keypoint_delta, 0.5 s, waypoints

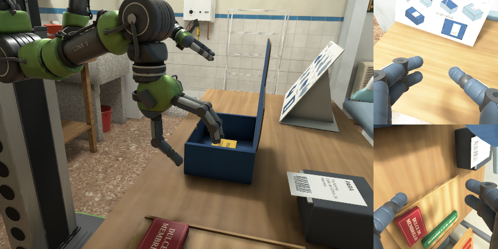R 21 221 448, 61 75 -26, 70 -66 -26, 78, tips 0 -48 145, 12 47 147, -12 47 146. L 94 142 1084, 84 53 -3, -4 0 -100, 34, tips 0 26 146, 12 -25 147, -12 -25 146. Base. Camera 1206, 1 37 93, 100 -3 0

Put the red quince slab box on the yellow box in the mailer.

R512492454501502573380570429t500501500i500500500m500500500 L500500499500499496500499505t500500500i500500500m500500500 B500500500
